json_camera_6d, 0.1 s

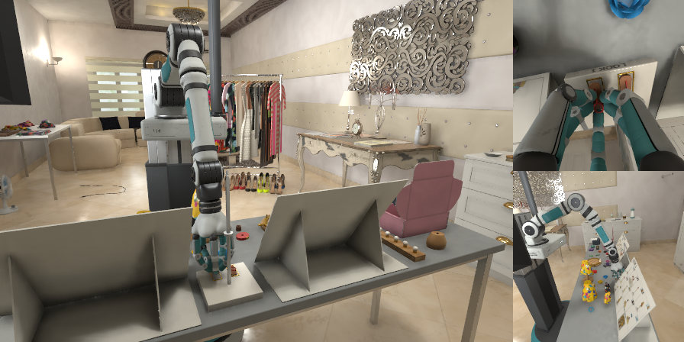R -111 256 799, 7 99 7, 72 0 -69, 20, tips 0 -19 146, 15 -4 147, 10 12 146, -12 16 146, -14 -5 146. Base. Camera 493, 1 -97 -24
{"arm": {"position": [-0.111, 0.256, 0.799], "rotation": [0.687, -0.101, 0.720, 0.723, -0.004, -0.690], "gripper": 0.020, "thumb": [0.000, -0.019, 0.146], "index": [0.015, -0.004, 0.147], "middle": [0.010, 0.012, 0.146], "ring": [-0.012, 0.016, 0.146], "little": [-0.014, -0.005, 0.146]}, "base": [0.000, 0.000, 0.000]}

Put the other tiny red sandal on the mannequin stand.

{"arm": {"position": [-0.110, 0.260, 0.800], "rotation": [0.704, -0.102, 0.703, 0.706, -0.006, -0.708], "gripper": 0.005, "thumb": [0.000, -0.014, 0.144], "index": [0.006, -0.007, 0.143], "middle": [0.003, 0.009, 0.143], "ring": [-0.008, 0.011, 0.145], "little": [-0.007, -0.001, 0.142]}, "base": [0.000, 0.000, 0.000]}
